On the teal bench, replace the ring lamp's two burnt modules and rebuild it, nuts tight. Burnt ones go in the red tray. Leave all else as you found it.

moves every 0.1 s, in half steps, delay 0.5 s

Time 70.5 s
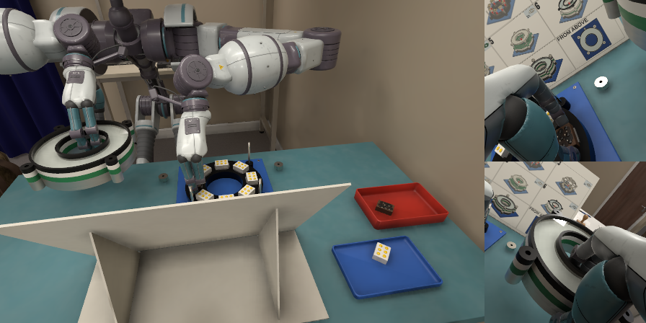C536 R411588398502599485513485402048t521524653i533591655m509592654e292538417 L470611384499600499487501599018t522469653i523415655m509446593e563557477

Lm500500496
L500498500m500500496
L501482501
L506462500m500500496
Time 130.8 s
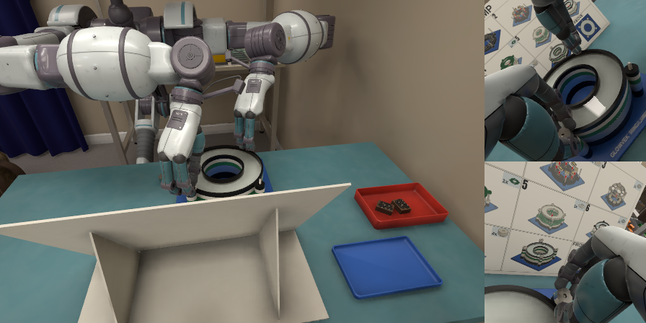C536 R472599366500600500463500407014t519540652i534576654m509573653e367544403 L505597409500600499523501597013t527458653i533427654m508424654e574556529

Rt500500499i500501500m500502500 Lt499501500i500499500m500499500
Ri500501500 Li500498500m500499500
Rt501498500i500504500m500504500 Lt499503500i500496500m500496500
Rt502493500i500508500m500509500 Lt496508500i500490500m500492500
Rt503490501i499508500m500510501 Lt493512499i500489500m501489500
Rt502493501m500508501 Lt494508500m501494500
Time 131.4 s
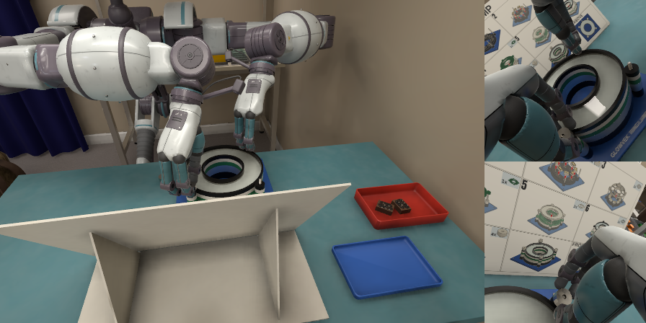C536 R472598365500600500463500407019t519537653i534577655m509574653e367544403 L505597408500600499523501597016t529460653i534426654m508422654e574556529

Rt501498501 Lm501498500
Rt500501500i500501500 Lt499500500
R500500500500488500500m500501500
R501500499500448500500 L501498499t500499500
R499498499500410500500 L501498499
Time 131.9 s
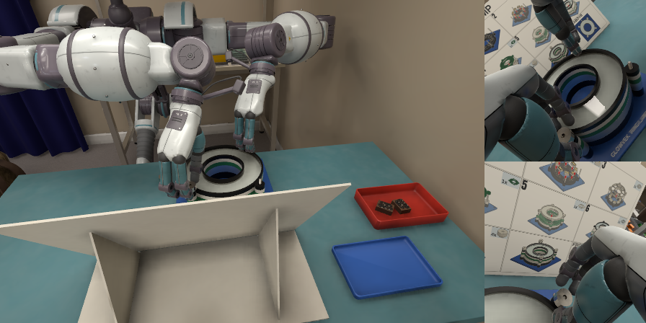C536 R472599365500600500463500407029t520533653i534583655m509580653e367544403 L505597408500600499524501597027t526465653i534419654m508417654e574556529

R497498500500394500500 L499498499
R497498500500404500500 L497496500
R500498497500440500500 L500492500
R498500490501472499500 L503488500
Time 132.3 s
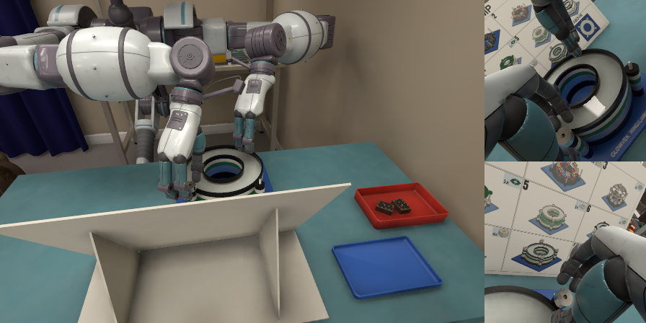C536 R472599365500600500466500406037t521529653i534587655m509586654e366544403 L505598408500600499524501597038t522471653i534413654m509413654e574556529

R488500469 L503480500
R484500456 L500476500
R505500474 L499480499
R533500504499500499500 L499490499
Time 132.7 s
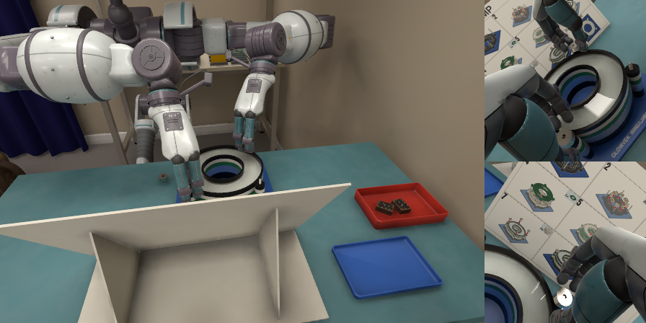C536 R472598365498600499534500406037t521529653i534587655m509587654e348545401 L505597408500600499524501597038t522471653i534413654m509413654e574556529

R550500529t501501500 L503496500
R543500542t507504500
R505500532t514507501
R468500505t512510500
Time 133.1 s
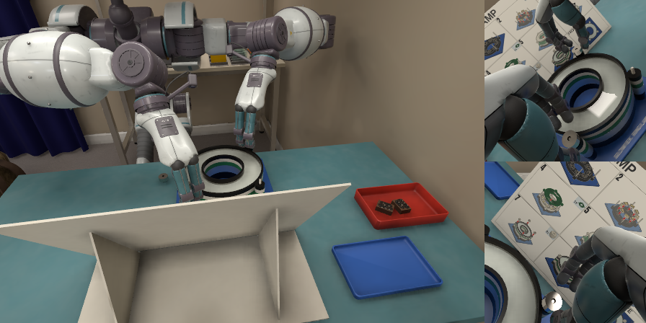C536 R470598361498600500545500411038t521528653i534587655m509587654e344546401 L506594408500600499524501597037t522471653i534413654m509413654e574555529

R454500470t502503500
R470500457t499500500
R504500473t496501499
R537502505 L503502500
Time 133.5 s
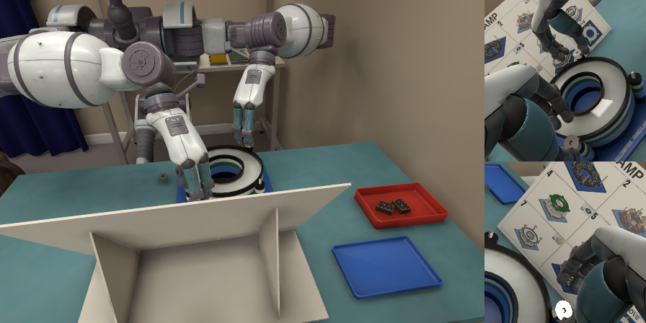C536 R475598362499600499546500411045t509521653i534587655m509587654e349546401 L505591408500600499524501597037t522471653i534413654m509413654e574555528

R553500532
R543500542500496500500
R506500534500482500500t516504501
R472502515500474500500t516509501
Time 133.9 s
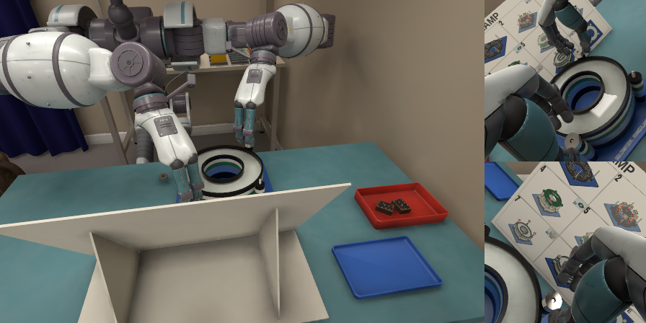C536 R470598361499600499545499411038t524528654i534587655m509587654e343546401 L505591408500600499524501597037t522471653i534413654m509413654e574555529

R469502501t505504500
R487502499501494499500t499500500
Rt497499500
hold
